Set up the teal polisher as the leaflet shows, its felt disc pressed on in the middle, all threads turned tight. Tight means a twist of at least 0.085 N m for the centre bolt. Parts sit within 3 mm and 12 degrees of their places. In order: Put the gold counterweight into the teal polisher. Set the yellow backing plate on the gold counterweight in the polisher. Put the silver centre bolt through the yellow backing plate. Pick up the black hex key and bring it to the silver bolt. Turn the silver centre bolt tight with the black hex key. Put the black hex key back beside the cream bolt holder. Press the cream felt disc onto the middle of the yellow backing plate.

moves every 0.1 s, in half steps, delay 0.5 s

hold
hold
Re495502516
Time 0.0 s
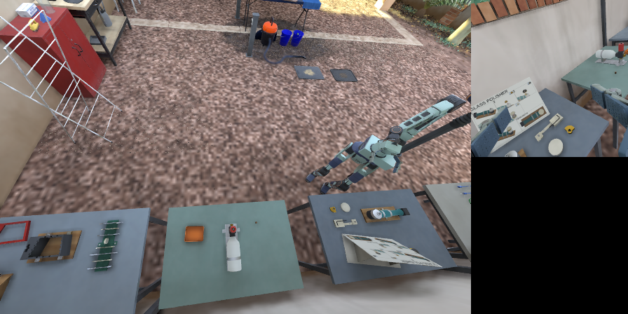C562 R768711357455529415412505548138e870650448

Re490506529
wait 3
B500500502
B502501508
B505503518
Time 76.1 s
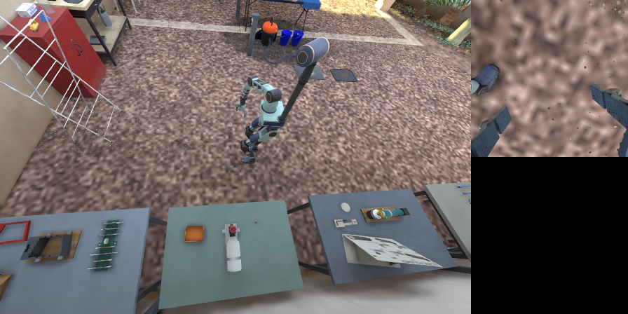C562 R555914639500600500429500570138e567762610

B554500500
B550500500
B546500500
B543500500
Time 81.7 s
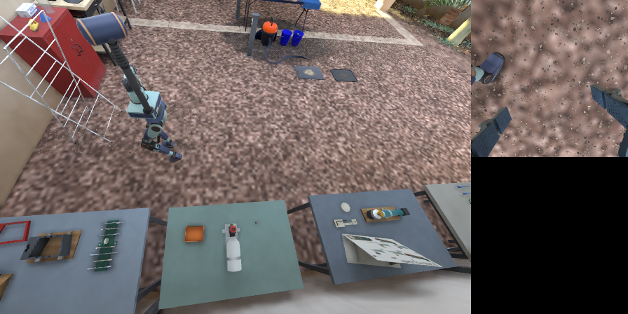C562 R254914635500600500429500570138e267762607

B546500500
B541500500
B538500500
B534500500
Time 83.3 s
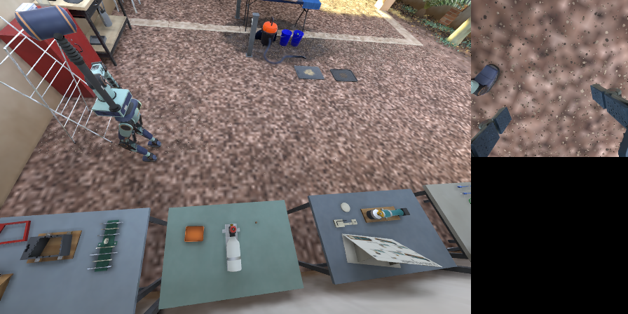C562 R189914634500600500429500570138e202762606

B505500526
B507500531
B508500535
B508501540
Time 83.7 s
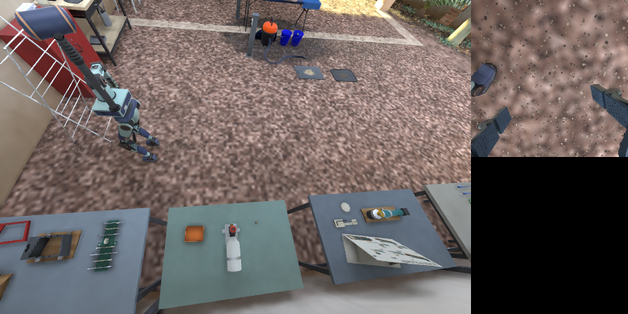C562 R187914633500600500427500569138e200762605

B508501545
B509500549
B511500553
B512501558
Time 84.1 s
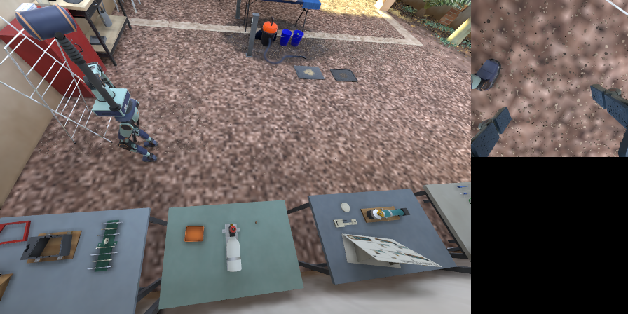C562 R177914628500600500422500563138e192762601

B512501562
B512501564
B513501567
B514501571
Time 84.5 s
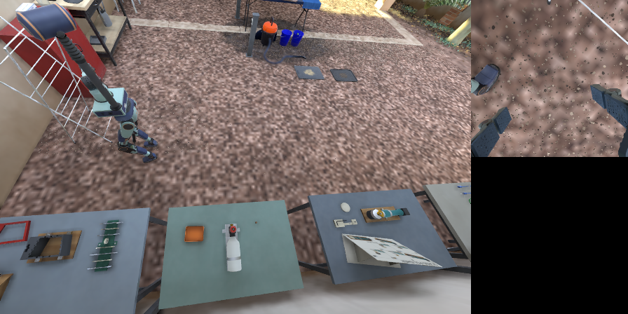C562 R161914617500600500415500552138e179762593

B515501573
B515501578
B515501579
B516501581
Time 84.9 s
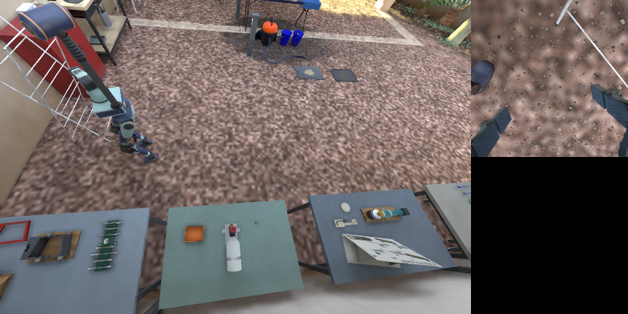C562 R141914599500600500407500536138e163762578

B516501581
B517501585
B517501586
B517501586
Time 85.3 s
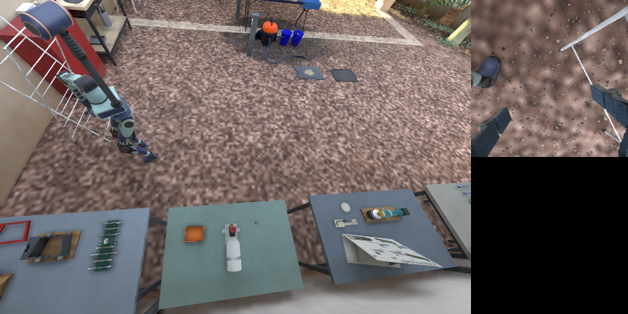C562 R121914573500600500401500514138e148762557

B517502586
B517502588
B517502587
B516501584
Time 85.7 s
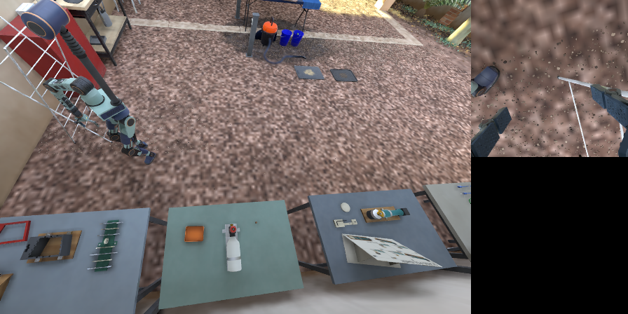C562 R107914539500600500401500489138e137762531

B517501586
B516501584
B516501584
B516501580
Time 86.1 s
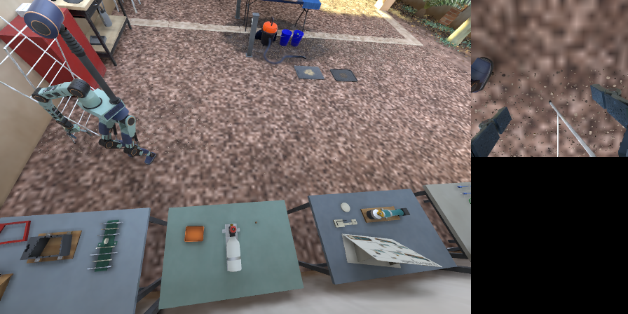C562 R102914500500600500407500463138e133762500

B516501579
B515501577
B515501575
B514501572
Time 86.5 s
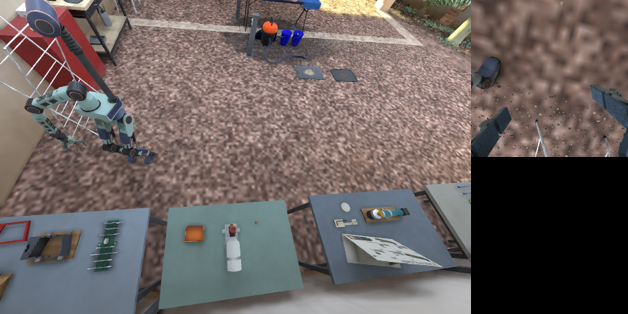C562 R107914463500600500419500441138e136762471

B514501569
B513501565
B512501561
B511501559
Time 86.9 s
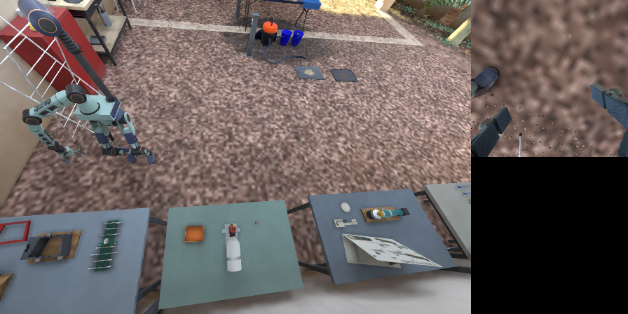C562 R120914430500600500436500423138e147762445

B510501554
B510500551
B509500545
B508500541
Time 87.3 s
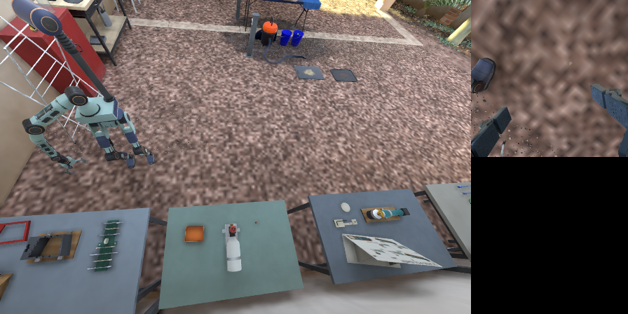C562 R137914405500600500453500411138e160762425

B507500537
B507500533
B506500527
B505501523
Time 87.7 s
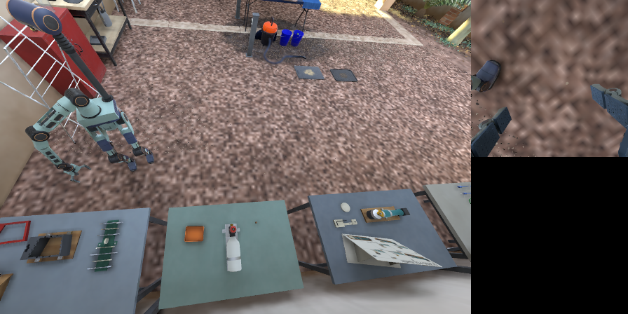C562 R155914387500600500469500405138e174762411

B503501518
B502500512
B501499507
hold
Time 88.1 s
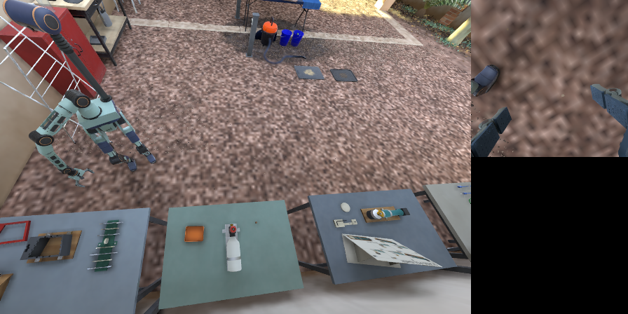C562 R168914378500600500480500402138e185762403

hold
hold
R500502500
R500508500e500508500
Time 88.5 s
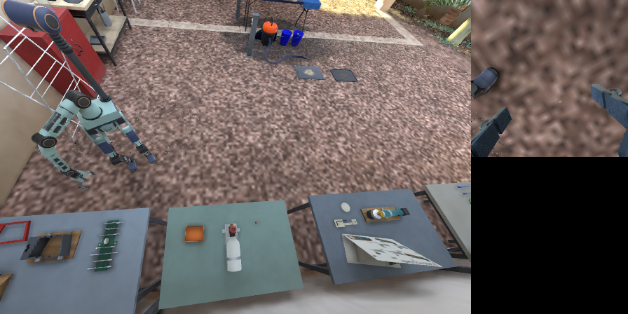C562 R175914373500600500486500401138e191762400

R500514500e502514499
R500522500e502520499
R500528500e500528500
R500534500e500534500
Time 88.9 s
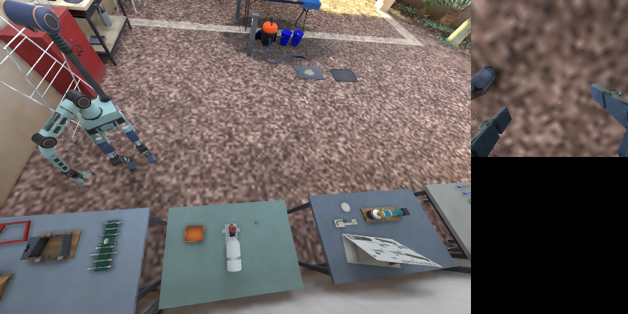C562 R176914373500600500486500401138e191762400

R500540500e500540500
R500546500e501546502
R500550500e501550502
R500548500e501548502
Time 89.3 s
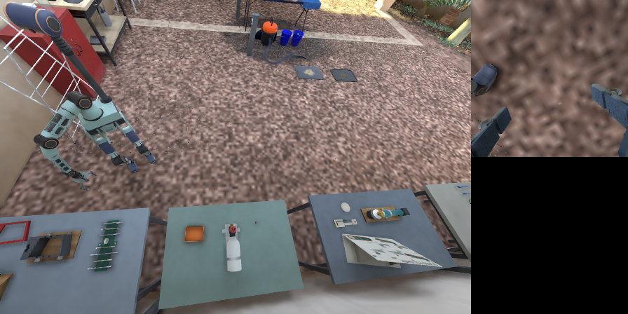C562 R176918373500600500486500401138e191765400

R501544502e500542500
R500542500e500540500
R500540500e500540500
R500538500e500538500
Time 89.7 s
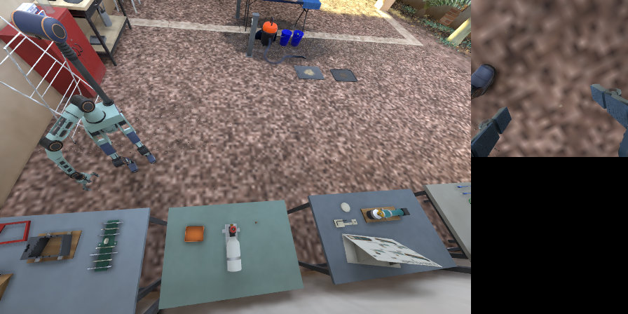C562 R176927373500600500486500401138e191774400

R500540500e500540500
R500542500e500542500
R500540500e500540500
R500538500e500536500
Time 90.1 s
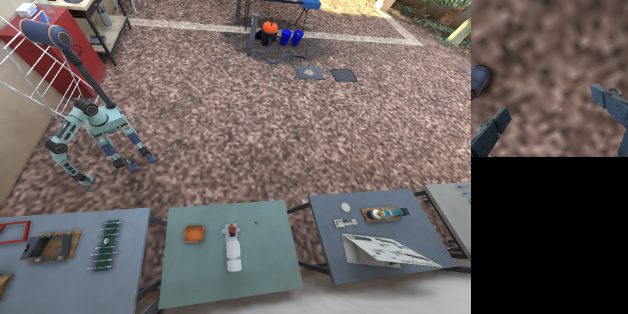C562 R176937373500600500486500401138e191784400

R500542500e500542500
R500540500e500540500
R500540500e500540500
R500538500e500538500
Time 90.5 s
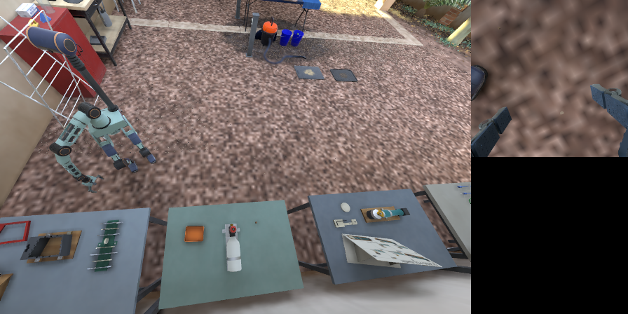C562 R176946373500600500486500401138e191793400

R500540500e500540500
R500538500e500538500
R500536500e499534498
R500538500e499538498
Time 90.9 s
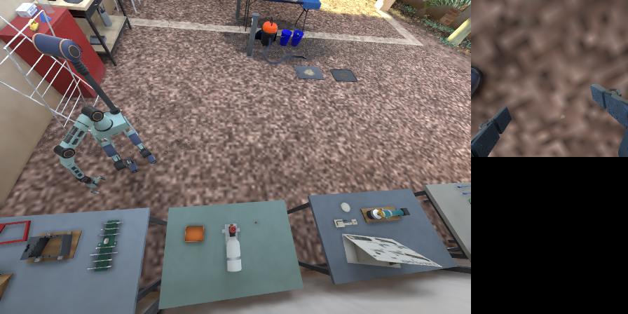C562 R176955373500600500486500401138e191802400

R500544500e500544500
R500542500e500542500
R500544500e500544500
R500544500e500544500
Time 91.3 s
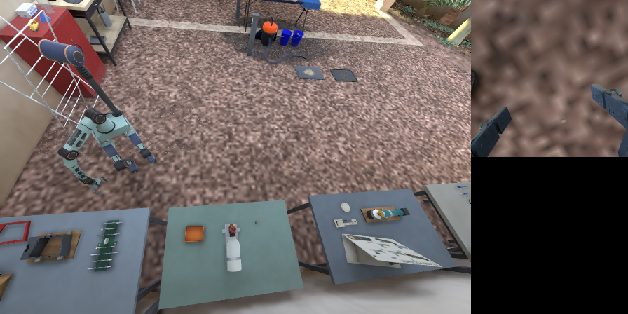C562 R176963373500600500486500401138e191811400

R500542500e500542500
R500540500e500540500
R500538500e500538500
R500540500e500540500
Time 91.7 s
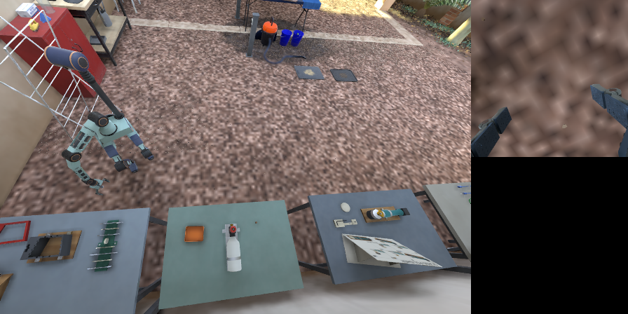C562 R176972373500600500486500401138e191819400

R500540500e500540500
R501540502e500540500
R500538500e500538500
R500536500e500536500
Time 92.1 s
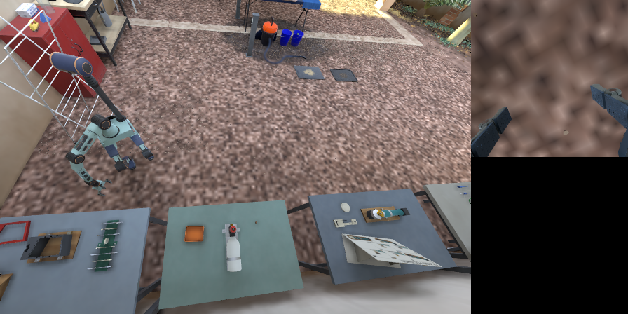C562 R176982373500600500486500401138e191829400

R500536500e500536500
R500538500e500538500
R500538500e500538500
R500536500e498536501
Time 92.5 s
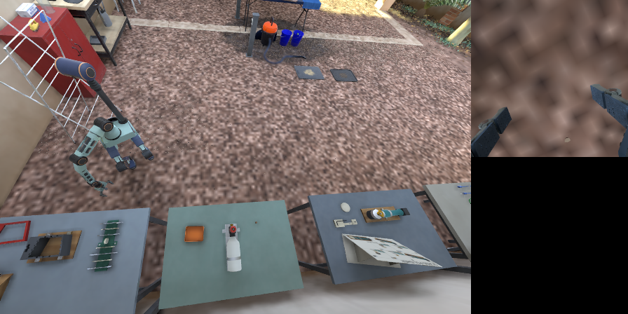C562 R176990373500600500486500401138e191837400

R500536500e498534501
R500534500e499532498
R500528500e498528496
R500522500e498522496
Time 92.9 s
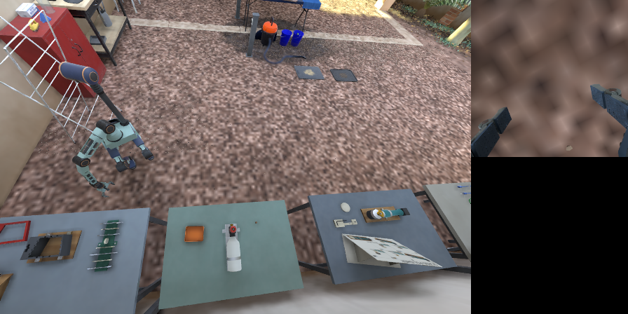C562 R176998373500600500486500401138e191845400

R499514498e499514498
R499510498e500510500
hold
hold
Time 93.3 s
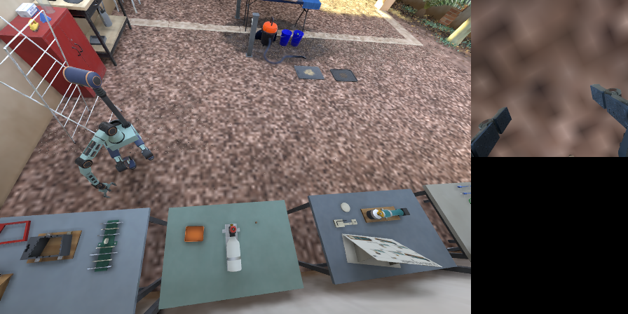C562 R176999373500600500486500401138e191853400

hold
R498512496
R496522491
R494526487
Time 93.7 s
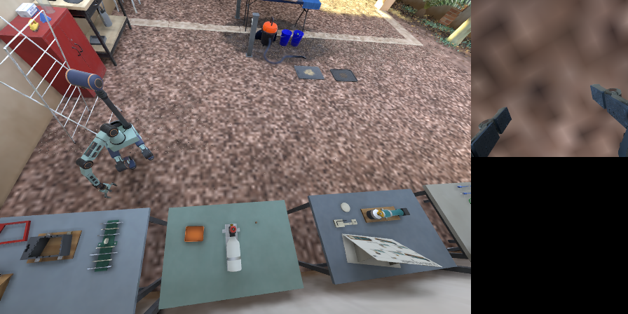C562 R176999373500600500486500401138e191856399

R494524487
R497516495
R499506498
hold
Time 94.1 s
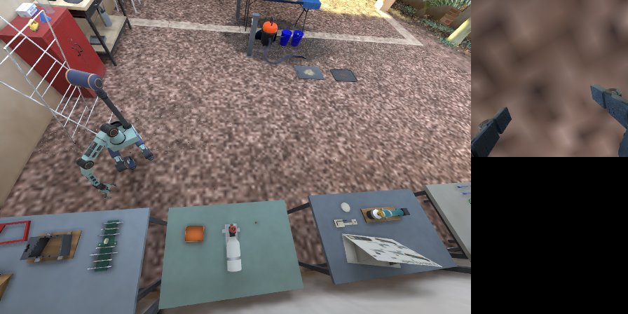C562 R175999372500600500486500401138e191858400

hold
hold
B502498501
B504495501
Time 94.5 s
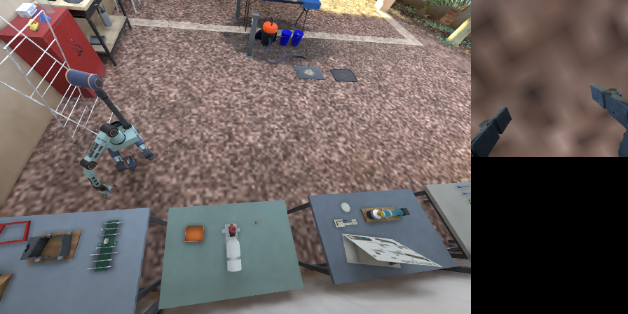C562 R174999370500600500486500401138e192864402

B507492501
B510489501
B514485502
B516482503
B519480503
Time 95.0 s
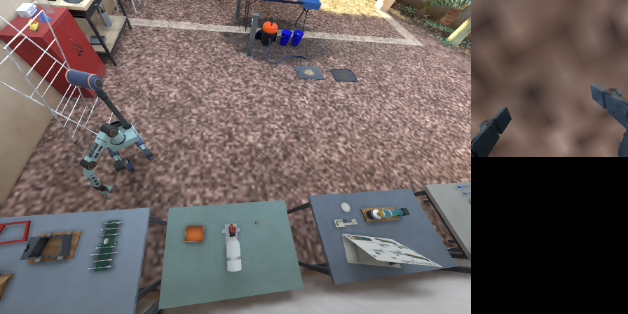C562 R174999369500600500486500401138e192864401

B521477503
B524473504
B526471504
B529469504
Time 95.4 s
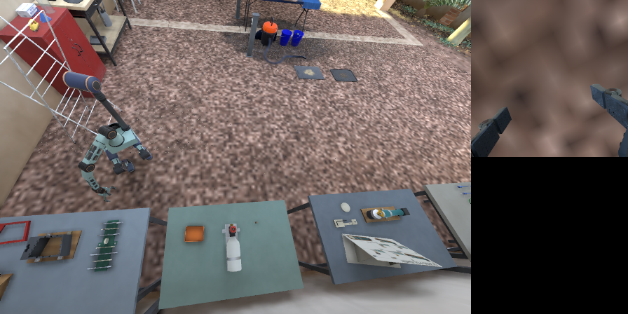C562 R174999362500600500487500401138e191864395

B530468504
B531466505
B532464505
B534463505
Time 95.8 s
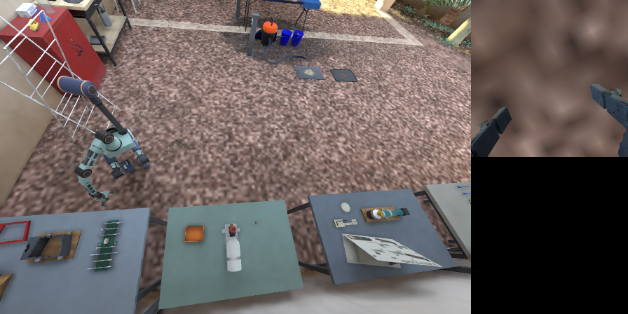C562 R172999348500600500488500401138e190864382

B535462505
B536461506
B536461506
B535462505
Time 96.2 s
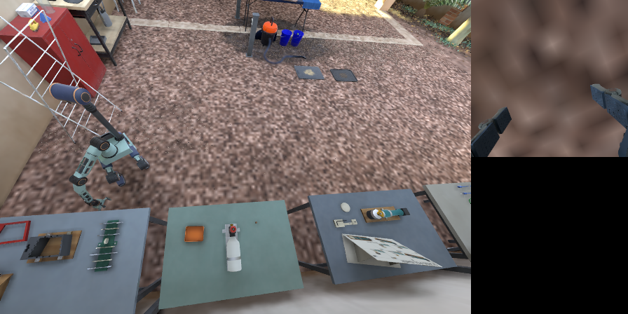C562 R171999327500600500489500401138e188864362

B535461505
B534462505
B534463506
B534464505
